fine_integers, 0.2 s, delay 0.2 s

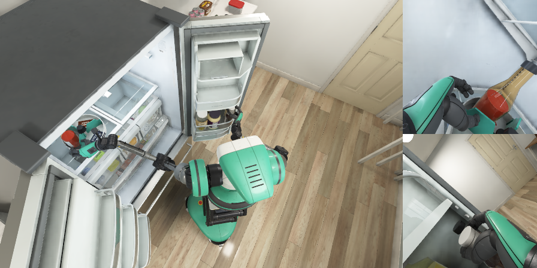R 507 -112 418, 91 40 -7, 40 -92 0, 36, tips 15 19 124, 24 70 125, 7 71 125, -10 43 56, -22 42 51. L 289 834 535, 59 69 -42, 76 -65 -1, 46, tips 14 -16 124, 24 -76 125, 6 -76 125, -10 -40 66, -22 -39 59. Base. Camera -319 283 1615, 47 -11 -87, -16 -99 4
50691,-11181,41757,-20714,-4262,-19256,3636,1508,1925,12425,2406,7040,12540,664,7082,12549,-989,4289,5588,-2176,4163,5099,28859,83450,53537,-21137,-9614,-13455,4575,1421,-1554,12437,2405,-7627,12541,613,-7631,12484,-1018,-4037,6614,-2171,-3886,5922,0,0,0

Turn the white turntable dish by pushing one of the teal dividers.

50728,-11125,41710,-20721,-4248,-19242,2145,1596,3463,12134,2253,6330,12334,612,6245,12236,-1000,4315,5570,-2102,4080,5174,29483,87786,53613,-21949,-8570,-13995,4200,1632,-1957,12439,2409,-7630,12538,676,-7696,12506,-1032,-4062,6574,-2073,-3890,5850,-6,-1,1
